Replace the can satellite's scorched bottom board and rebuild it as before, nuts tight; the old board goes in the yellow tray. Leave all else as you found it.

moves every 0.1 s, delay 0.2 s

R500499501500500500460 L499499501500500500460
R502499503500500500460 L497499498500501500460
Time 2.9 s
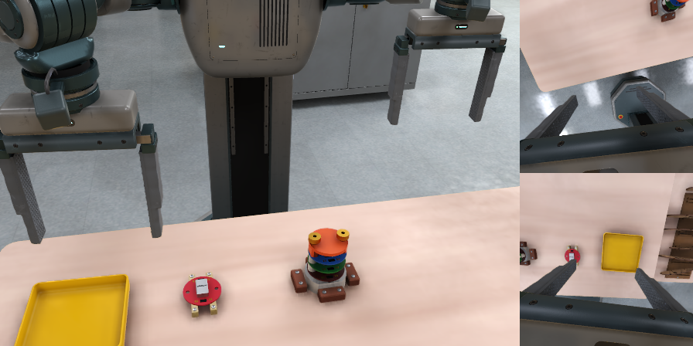C533 R453600368500600500400500492128e391544425 L573598438500600500400500492128e648542477

R505499505500499500460 L493499493500503500460
R512499510500498500460 L486499483500507500460
R520498515500496500460 L476499472500511500460
R527498520500495500480 L467499460500515500481
R530497523500494500500 L460500451499519500500
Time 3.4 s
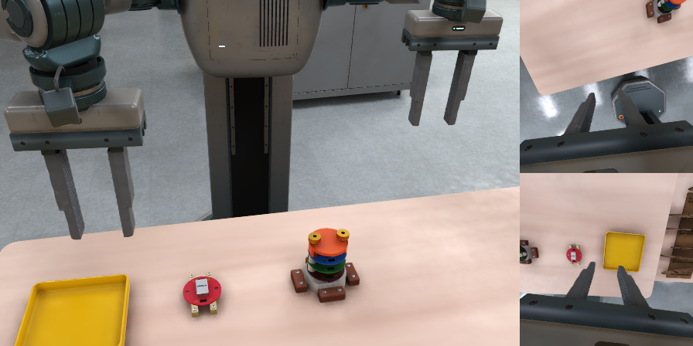C533 R455600370500600500400500491037e391544425 L571598435500600500400500496034e646542474

R528497521500494499500 L456499445499521500500e454497447
R521497517 L454499443499522500500e452498449
R514498512500497499500 L453499443499522500500e449498451
L453499442499522500500e446500453
L453500442499522500500e444501456
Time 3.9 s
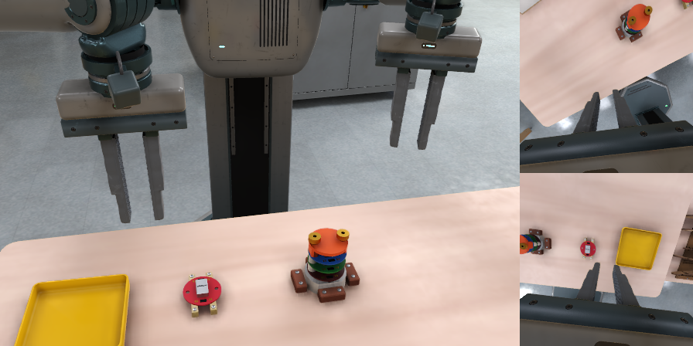C533 R466599377500600500401500484028e395544423 L556598415500600501402500521029e632541456

L453500442499522500500
L457504446498520500500
L462510453498518500500
L472516466498513500500
L483519479499508500500
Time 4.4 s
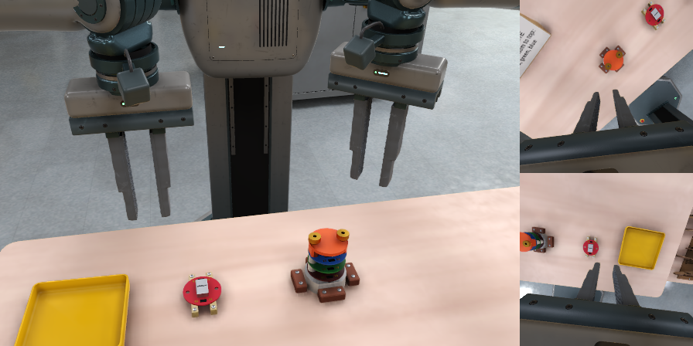C533 R467599378500600500401500483028e395544423 L538598393500600501412500548029e611541439

L492516490499504500500
hold
hold
hold
hold
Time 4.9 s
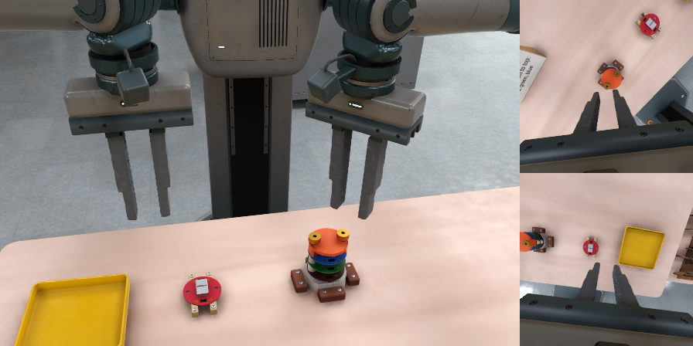C533 R467599378500600500401500483028e395544423 L532604386500600500417500556029e602545434

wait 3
R501498502 L501498502
hold
hold
L500499501
hold
hold
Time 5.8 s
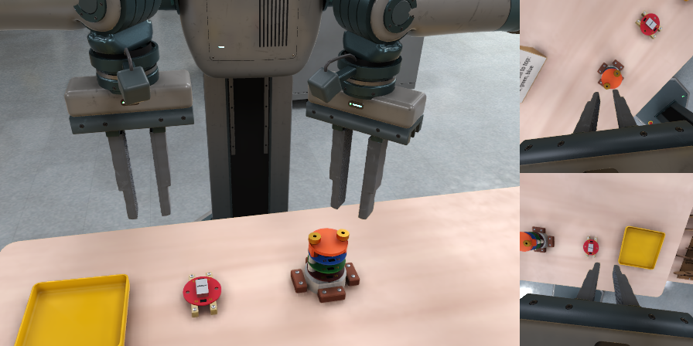C533 R467599378500600500401500483028e395544423 L532604386500600500417500556029e602545434

L498505500
L497511498
L494519497
L494524495
L495524497
L497520498
L498513500
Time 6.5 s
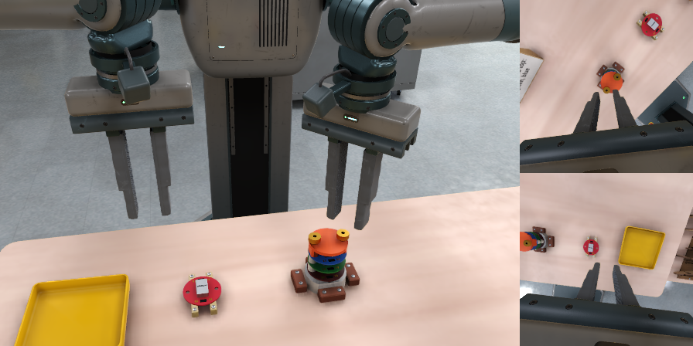C533 R467599378500600500401500483028e395544423 L531609385501600500417500556029e600548433

hold
hold
hold
hold
L501499501500479501471
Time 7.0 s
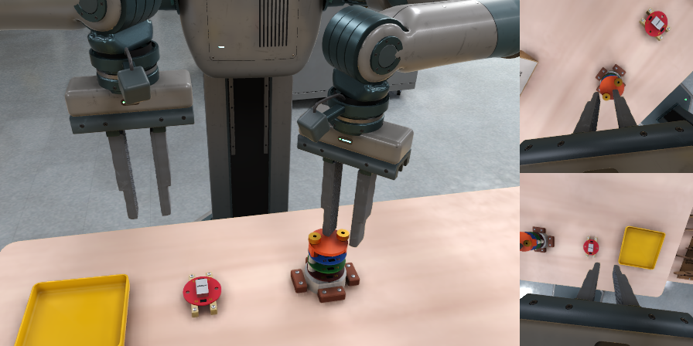C533 R467599378500600500401500483028e395544423 L530615384501600500417500556029e600551432

L501499501500457500500
L501499501500438500500e499496500
L501499501500430500500
L500499501499427500500
L500499501499426500500
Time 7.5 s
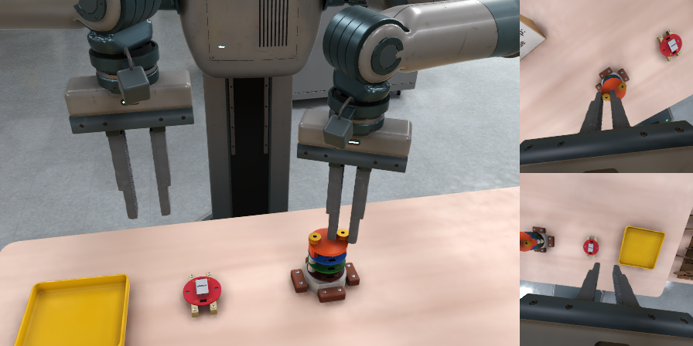C533 R467599378500600500401500483028e395544423 L530615384500600500401500517016e600551432

L500499501500426500500
L500499501500427500500
L500499501500427500500e498494500
L500499501500426500500
L500499501500426500500
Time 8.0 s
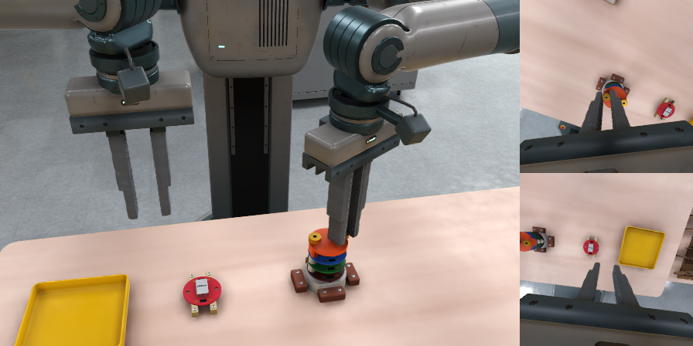C533 R467599378500600500401500483028e395544423 L530615384500600500431500427016e600549433

L500499501500426500500
R500499501 L500499501500426500500
L500499501500426500500
L500499501500426500500
L500499501500427500500
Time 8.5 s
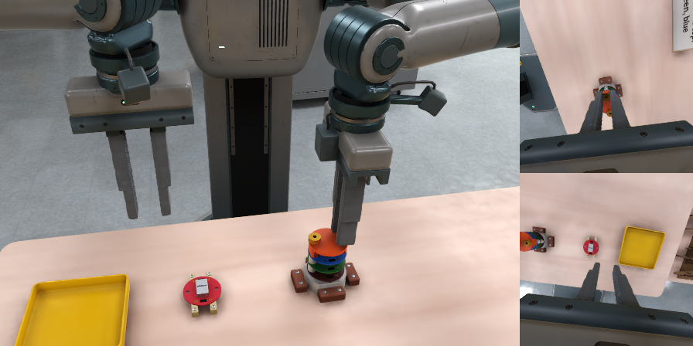C533 R467599378500600500401500483028e395544423 L530615384500600501523501403016e600547433

L500499501500427499500
L500499501500427499500e497492500
L500499501500426500500
L501499501500426500500
L501499501500426500500
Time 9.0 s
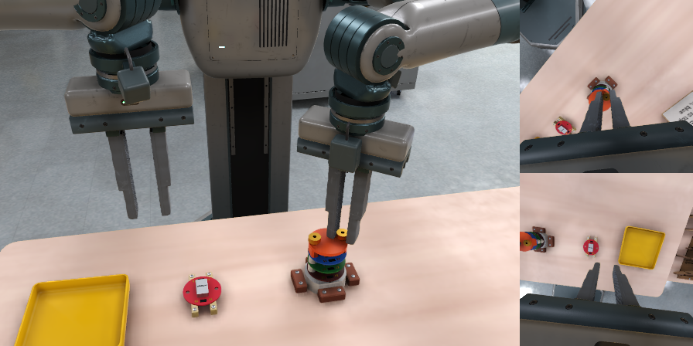C533 R467599378500600500401500483028e395544423 L530615384500600500594500465016e600545433

L500499501500426500500
L500499501500426499500
L500499501500426500500
L500499501500426500500e496491500
L500499501500426500500
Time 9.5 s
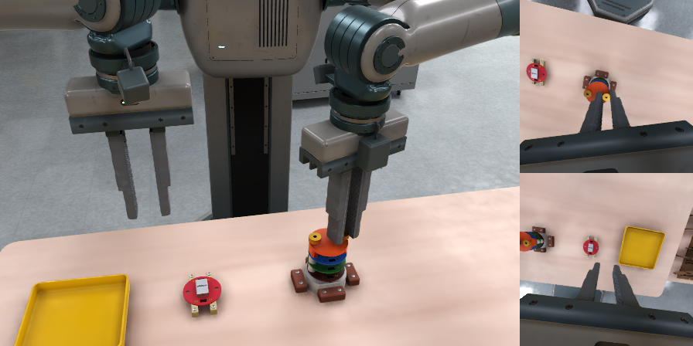C533 R467599378500600500401500483028e395544423 L530615384500600500581500559016e600542434

L500499501500427500500
L500499501500430500500
L501499501500448500500
hold
hold
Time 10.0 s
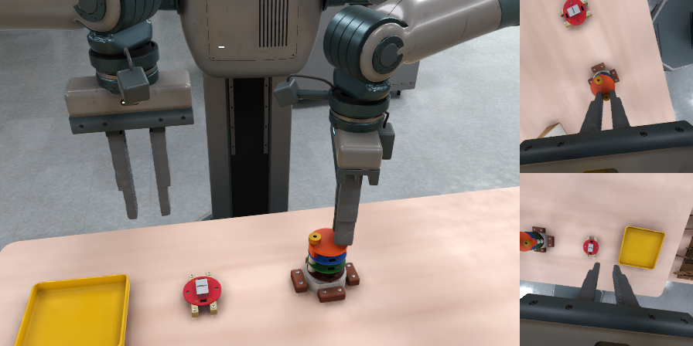C533 R467599378500600500401500483028e395544423 L530615384500600500497500600016e599538434

hold
L500499501
hold
L500499501500503500510
L500499501500522500500
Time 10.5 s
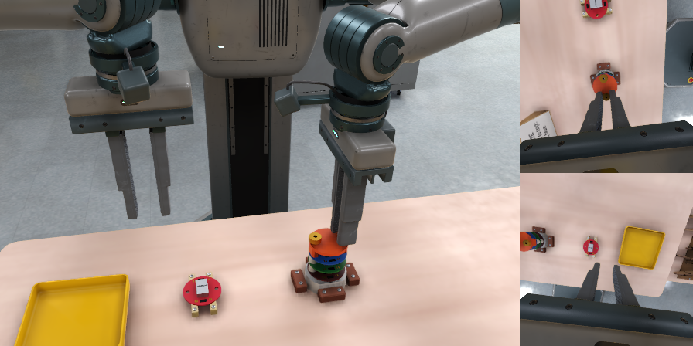C533 R467599378500600500401500483028e395544423 L530615384500600500480500598016e599537434

L500499501500544500500
L500499501500562500500
L501499501500571500500
L500499501500575500500
L500499501500576500500e498509497
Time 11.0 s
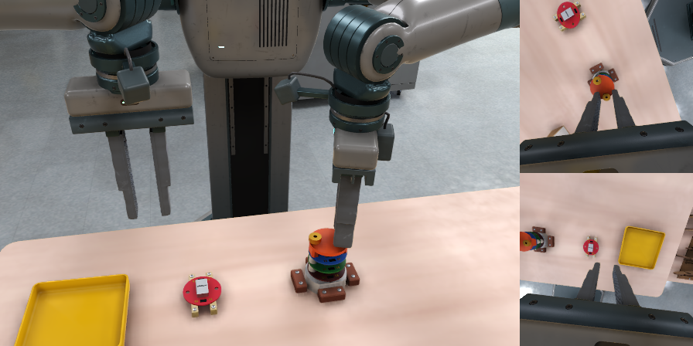C533 R467599378500600500401500483028e395544423 L530615384500600500524500597026e599538434

L500499501500576500500
L500499501500576500500
L500500501500576500500
L501499501500576500500
L501499501500576500500
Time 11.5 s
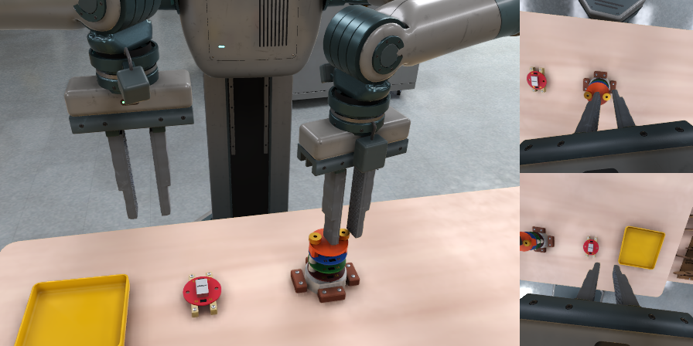C533 R467599378500600500401500483028e395544423 L530615384500600500595500531026e599542433

L500499501500576500500
L500499501500576500500e498507498
L500499501500576500500
L500499501500576500500
L500499501500576501500
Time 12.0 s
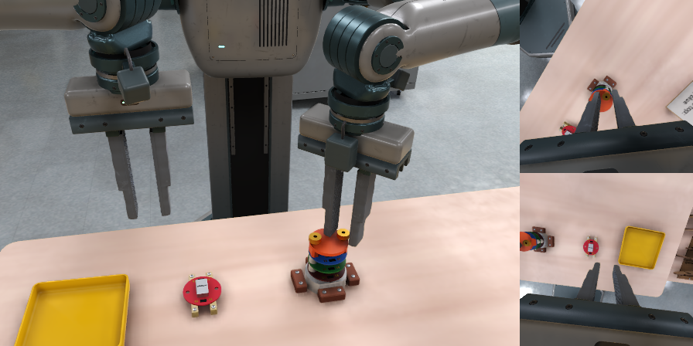C533 R467599378500600500401500483028e395544423 L530615384500600500577500436026e600545433

L500499501500576500500
L500500501500576500500
L500500501500576500500e499506499
L500499501500576500500
L500499501500576500500
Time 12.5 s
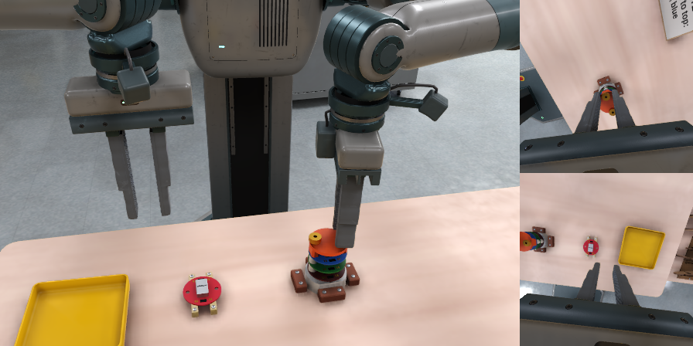C533 R467599378500600500401500483028e395544423 L530615384500600500486500401026e600548433

L500499502500576500500
L500499502500576500500
L500499501500576500500
L501499501500576500500e497503498
L501499501500576500500
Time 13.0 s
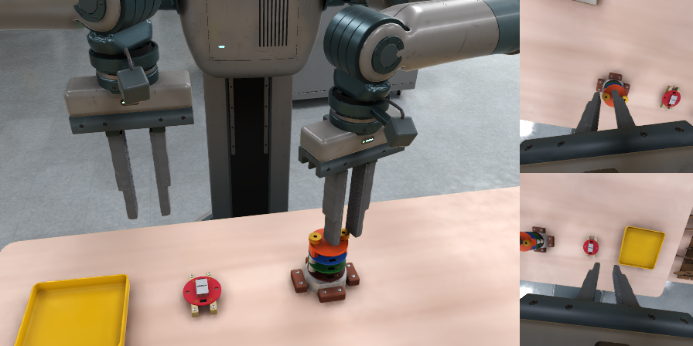C533 R467599378500600500401500483028e395544423 L530615384500600500408500460026e600549433

L501499501500576500500
L500499501500572500500
L500499501499553500500
L500499501499531500500
L500499501
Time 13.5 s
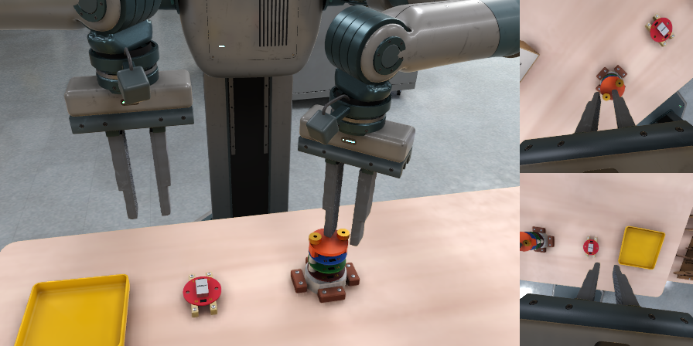C533 R467599378500600500401500483028e395543423 L530615384500600500417500555026e600551433

L500499501500505500500
hold
hold
hold
L500499501500477500474
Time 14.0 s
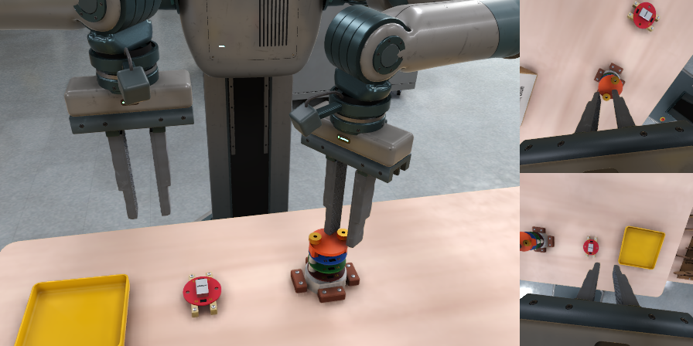C533 R467599378500600500401500483028e395543423 L530615384500600500428500570026e600551433

L500499501500455500500
L500499501500436500500
L500499501500428500500e497495499
L500499501500425500500
L500499501500424500500
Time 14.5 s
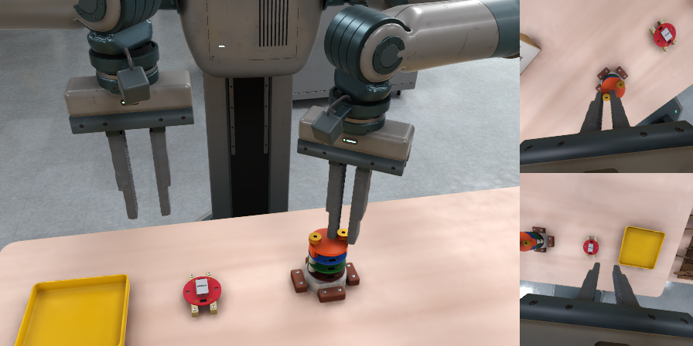C533 R467599378500600500401500483028e395543423 L530615384500600500405500532015e600551433

L501499501500424500500
L501499501500424500500
L501499501500424500500
L500499501500424500500
L500499501500424500500e498494500
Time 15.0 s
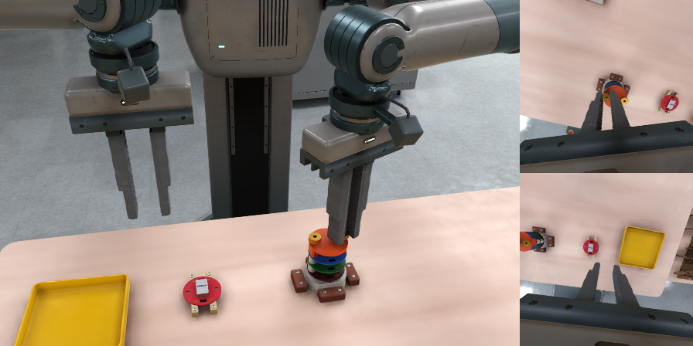C533 R467599378500600500401500483028e395544423 L530615384500600500423500437015e600549433

L500499501500424500500
L500499501500424500500
L500499501500424500500
L500499501500424500500
L500499501500424500500
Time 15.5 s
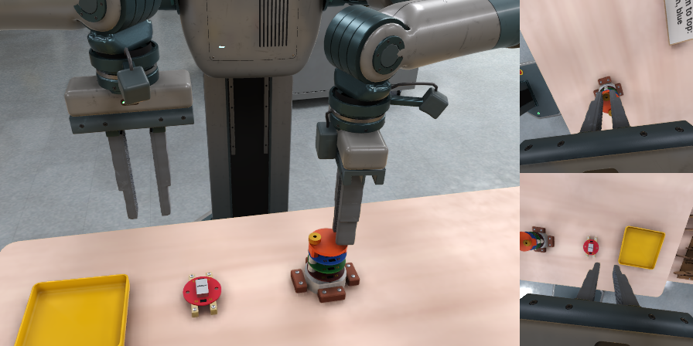C533 R467599378500600500401500483028e395544423 L530615384500600500513500401015e600547433

L500499501500423500500
L500499501500423500500e498493500
L500499501500424500500
L500499501500424500500
L500499501499424500500
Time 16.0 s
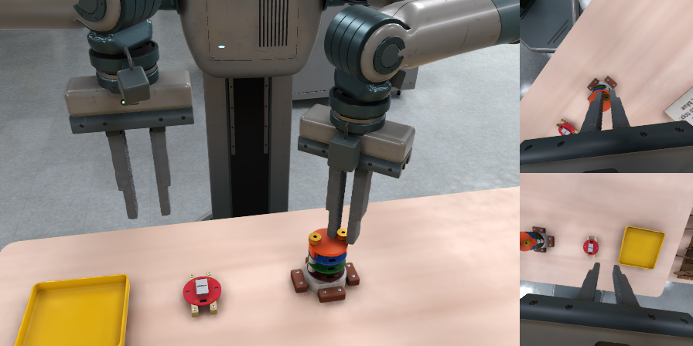C533 R467599378500600500401500483028e395544423 L530615384500600501591500460015e600545433

L500499501500424500500
L500499501500424500500
L500499500500424500500e496491500
L500499501500424500500
L500499501500424500500
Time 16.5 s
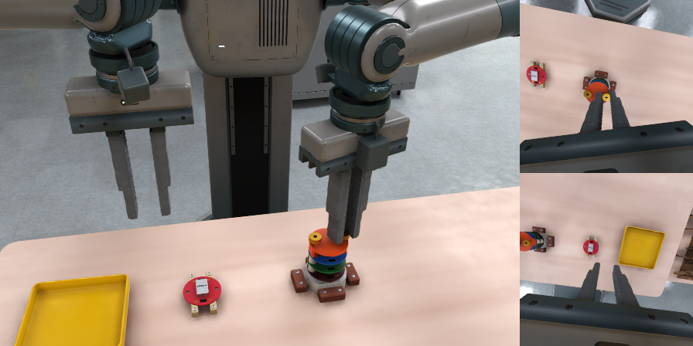C533 R467599378500600500401500483028e395543423 L530615384500600500583500556015e600542433

L500499501500424500500
L501499501500427500500
L501499501500446500500
L501499501500468500500
hold
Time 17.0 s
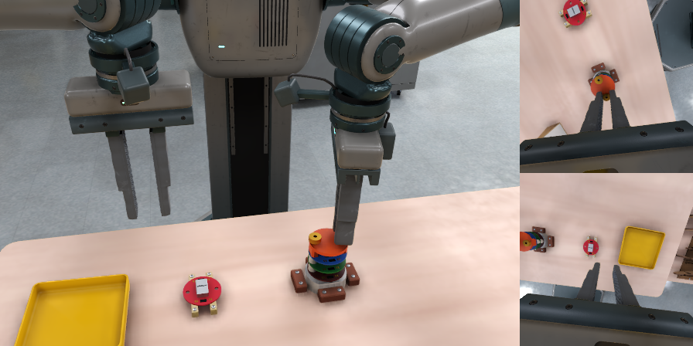C533 R467599378500600500401500483028e395544423 L530615384500600500497500600015e599538434

hold
hold
hold
L500499501500523500510
L500499501500545500500
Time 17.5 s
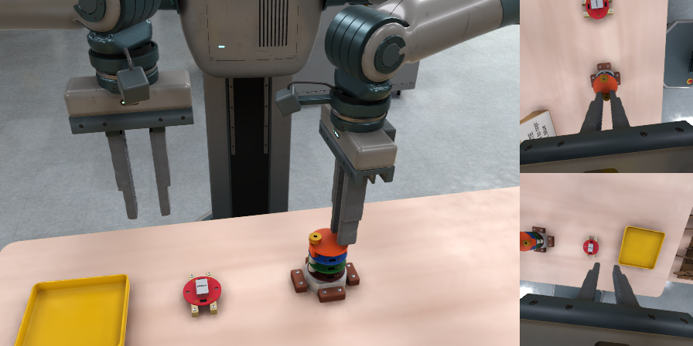C533 R467599378500600500401500483028e395544423 L530615384500600500478500598015e599537434

L500499501500564500500
L500499501500572500500
L500499501499575500500
L501499501499576500500e501508499
L500499501500576500500
